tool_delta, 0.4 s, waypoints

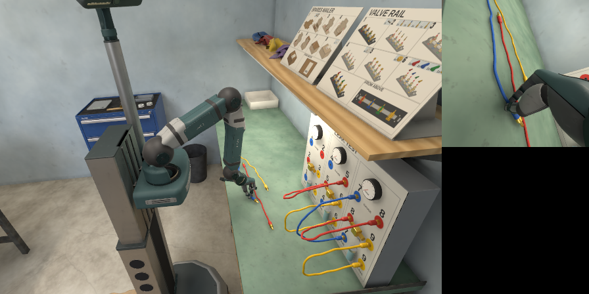R 110 893 964, 18 97 -16, 67 0 74, 0, tips 17 34 126, 16 52 126, 6 43 72. Base. Camera 909, -3 52 86, 100 6 0

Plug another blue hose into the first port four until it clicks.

R503507504483463463500t499517495i502487495m500500495 B500500500
